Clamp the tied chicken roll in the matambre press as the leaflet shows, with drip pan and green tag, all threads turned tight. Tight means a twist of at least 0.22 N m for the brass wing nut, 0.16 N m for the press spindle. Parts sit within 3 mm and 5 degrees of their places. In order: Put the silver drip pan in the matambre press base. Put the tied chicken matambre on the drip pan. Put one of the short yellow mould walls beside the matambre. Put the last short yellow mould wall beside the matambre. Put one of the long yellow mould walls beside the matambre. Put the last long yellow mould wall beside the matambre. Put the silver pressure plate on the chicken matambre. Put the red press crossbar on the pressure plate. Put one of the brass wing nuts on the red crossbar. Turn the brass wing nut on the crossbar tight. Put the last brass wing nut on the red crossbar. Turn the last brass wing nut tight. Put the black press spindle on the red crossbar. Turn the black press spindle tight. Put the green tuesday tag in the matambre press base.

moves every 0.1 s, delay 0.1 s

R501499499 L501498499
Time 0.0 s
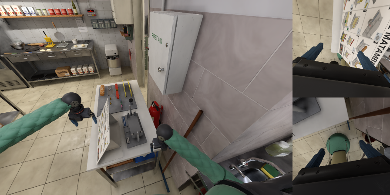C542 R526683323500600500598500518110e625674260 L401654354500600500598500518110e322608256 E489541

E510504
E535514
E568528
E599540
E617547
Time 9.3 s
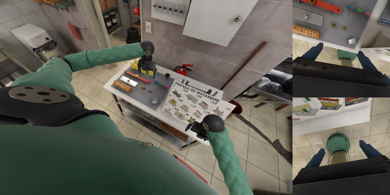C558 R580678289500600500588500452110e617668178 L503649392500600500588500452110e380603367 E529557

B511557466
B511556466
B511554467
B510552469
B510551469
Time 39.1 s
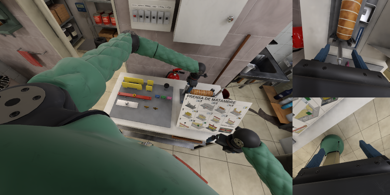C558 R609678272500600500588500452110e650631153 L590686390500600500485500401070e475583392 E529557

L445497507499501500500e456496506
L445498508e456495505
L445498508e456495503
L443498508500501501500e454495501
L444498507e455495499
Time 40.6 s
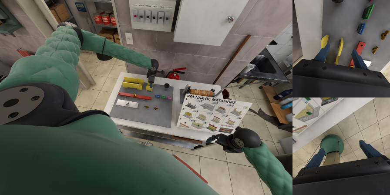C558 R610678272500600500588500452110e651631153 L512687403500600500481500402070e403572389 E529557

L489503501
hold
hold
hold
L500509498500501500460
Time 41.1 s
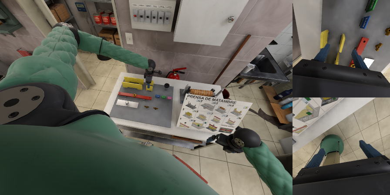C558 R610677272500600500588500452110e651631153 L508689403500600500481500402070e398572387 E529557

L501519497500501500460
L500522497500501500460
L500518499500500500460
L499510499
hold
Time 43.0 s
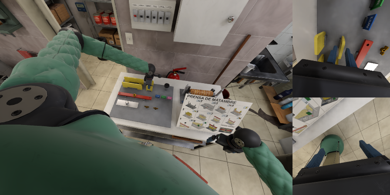C558 R610677272500600500588500452110e651631153 L508698403500600500480500402026e401577387 E529557

hold
L500498499
L500497499
L500489499
L501479499500501500500e503490503
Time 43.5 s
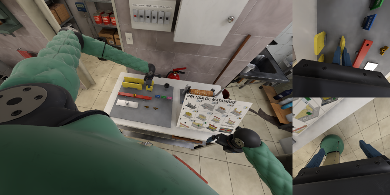C558 R610677272500600500588500452110e651631153 L508698403500600500480500402007e401577387 E529557

L510472498500505500500
L519469497500510500500
L529467495500514500500
L535464494500517500500
L538463493500518500500
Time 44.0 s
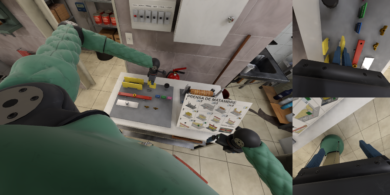C558 R610678272500600500588500452110e651631153 L518683402500600500465500406007e404571389 E529557

L539462493500519500500e533486512
L539464493500520500500e536485512
L539466493500519500500e537486511
L538468493500519500500e537487510
L538470493500519500500
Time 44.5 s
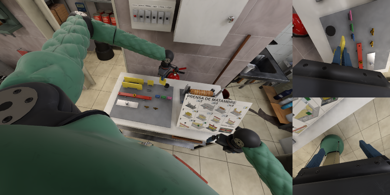C558 R610678272500600500588500452110e650631153 L538666398500600500436499423007e419564395 E529557

L538471493500519500500
L538473494500519499500
L538475493500519499500
L538477493500519500500e540492504
L538479493500519500500e540491503
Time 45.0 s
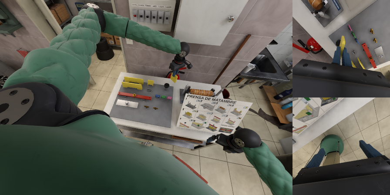C558 R610677272500600500588500452110e650631153 L558652395500600500413500450007e436558398 E529557

L537482494500519499500e541494501
Re500503505 L537487493500519499500
L538489494501519499500e544501499
L537497494501519500500e543503498
L539499494500519500500e546505496
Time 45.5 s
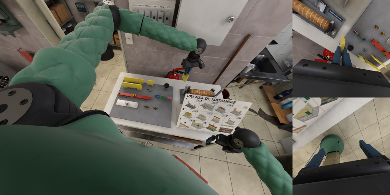C558 R609678272500600500588500452110e650631153 L578645392500600500401500483007e454555399 E529557

L537515493500518500500e545515494
L533526494500517499500e541521493
L525538495500514499500e536527492
L516542497500509499500e528529492
L507540498501505499500
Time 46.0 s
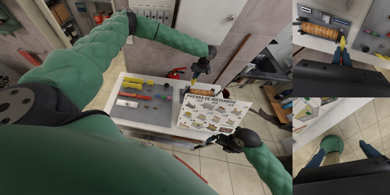C558 R609677272500600500588500452110e650631153 L595657389499600499401499512007e473561396 E529557

L501536499
L499526499
L499519499
L499510499500500500500
hold
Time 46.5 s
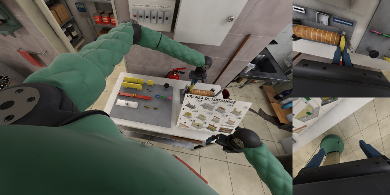C558 R609678272500600500588500452110e650631153 L597673389500600500401500515007e478571394 E529557

hold
hold
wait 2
L498498500
L497498500
hold
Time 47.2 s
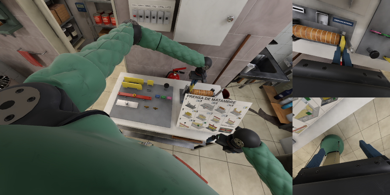C558 R609678272500600500588500452110e650631153 L597673389500600500401500515007e479572394 E529557

hold
hold
L499503502
L499508503
L498510502e508506497
L498509500e508506497
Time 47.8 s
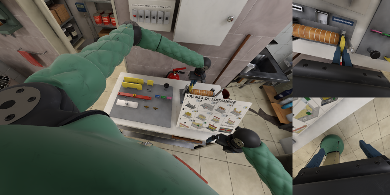C558 R609678272500600500588500452110e650631153 L597676390500600500401500515007e479573393 E529557

L499511500
L499515499
L499517500
L498518499
L498518500
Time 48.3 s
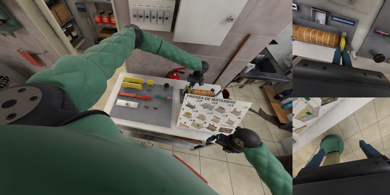C558 R609677272500600500588500452110e650631153 L597684390500600500401500515007e480576392 E529557

L499516500
L499508500
hold
hold
L498499500500500500510
L498499500500500500509
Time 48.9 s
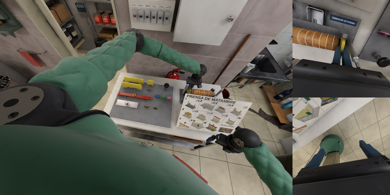C558 R609678272500600500588500452110e650631153 L597689390500600500401500515007e481581391 E529557

hold
hold
L499497499
L499489499e506496499
L499479499e503490501
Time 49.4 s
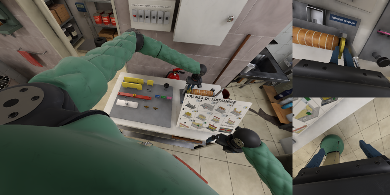C558 R609678272500600500588500452110e650631153 L597689390500600500401500515016e481581391 E529557

L498470499e500486503
L496464500500499500500e498484504
L493458502500497500500e494481505
L489454503500495500500e489478506
L480455506500491500500e481479507
